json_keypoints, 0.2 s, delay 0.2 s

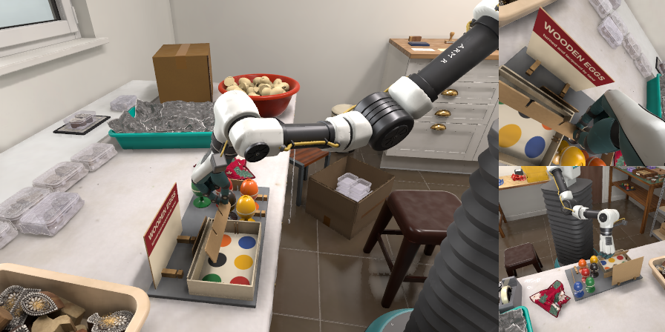R 501 -480 125, -30 8 -95, 64 -73 -26, 0, tips 15 41 124, 17 54 126, 6 45 63, -10 43 56, -22 42 51. Base. Camera 759 5 546, -49 -70 -52, -81 58 -2
{"arm": {"points": [536.8, -490.0, 239.6, 494.5, -472.8, 128.1, 507.3, -487.3, 122.9], "thumb": [15.2, 41.0, 123.9], "index": [16.9, 53.6, 125.6], "middle": [6.0, 44.7, 63.3], "ring": [-9.9, 42.7, 55.9], "little": [-21.8, 41.6, 50.8]}, "base": [0.0, 0.0, 0.000]}

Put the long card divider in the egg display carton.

{"arm": {"points": [540.6, -482.3, 207.8, 491.4, -459.5, 100.3, 503.9, -473.5, 93.4], "thumb": [16.1, 51.4, 120.4], "index": [18.4, 43.7, 121.6], "middle": [6.0, 44.7, 63.1], "ring": [-10.0, 43.6, 55.5], "little": [-21.4, 41.6, 50.7]}, "base": [0.3, 0.0, 0.000]}
